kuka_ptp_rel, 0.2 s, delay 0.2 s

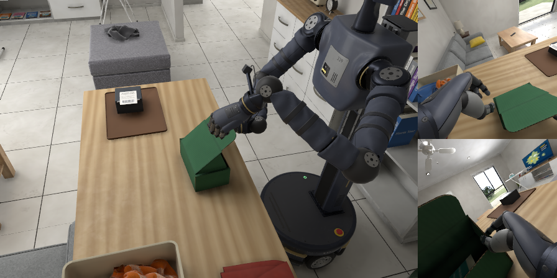R joints 33 16 -73 92 -52 -77 164, 597 -13 91, 87 45 -22, 49 -85 21, 0, tips 21 43 123, 16 57 127, 6 45 63, -10 43 56, -22 42 51. L joints 70 46 -53 105 59 -80 61, 603 179 272, 5 -31 -95, -99 -10 -2, 9, tips 15 -30 124, 15 -65 125, 6 -43 74, -10 -40 66, -22 -39 59. Torso joints 692. Base. Camera 837 919 927, -20 -72 -67, -97 24 3

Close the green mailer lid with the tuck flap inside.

R: PTP_REL {A1 -0.01, A2 0.01, A3 0.01, A4 -0.05, A5 0.00, A6 0.05, A7 0.06}
R: GRIP(0.6)
L: PTP_REL {A1 1.76, A2 -6.07, A3 -3.85, A4 -3.14, A5 -1.49, A6 -0.34, A7 2.19}
L: GRIP(9.0)
